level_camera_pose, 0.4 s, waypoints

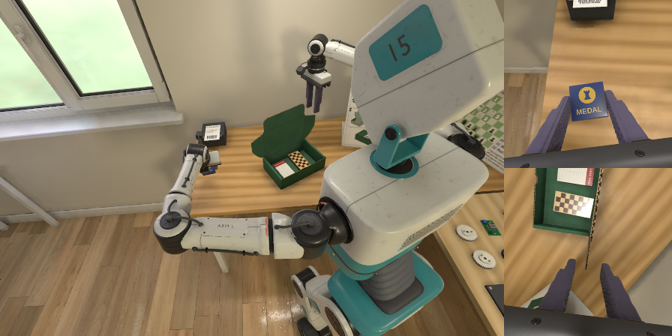R 203 655 930, 1 100 -3, -48 3 88, 40. L -261 781 727, -11 85 52, 98 0 20, 54. Base. Camera 1648, -7 74 67, 100 9 0
R551664482501600497452503588040 L435695432489585552598500520054 B500500500

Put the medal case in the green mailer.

L472694430483585550595500532043
